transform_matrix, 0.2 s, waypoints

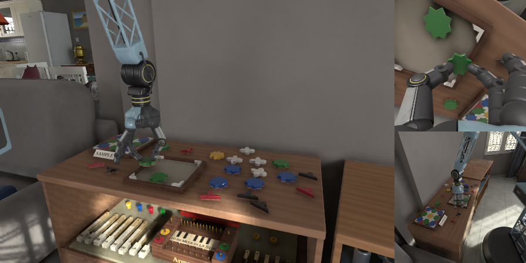R 579 -265 64, 0 0 -100, -3 100 0, 27, tips 0 -25 176, 30 94 176, 0 25 179, -30 94 176. Base. Camera -278 -477 422, 95 4 -31, 3 -100 -4
matrix: -0.999 -0.032 0.003 0.579 -0.032 0.999 0.005 -0.265 -0.003 0.005 -1.000 0.064; gripper: 0.027; thumb: 0.000 -0.025 0.176; index: 0.030 0.094 0.176; middle: 0.000 0.025 0.179; ring: -0.030 0.094 0.176
base: 0.000 0.000 0.000

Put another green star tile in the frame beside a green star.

matrix: -0.999 -0.031 0.005 0.577 -0.031 1.000 -0.001 -0.276 -0.004 -0.001 -1.000 0.063; gripper: 0.012; thumb: 0.000 -0.015 0.173; middle: 0.000 0.007 0.173
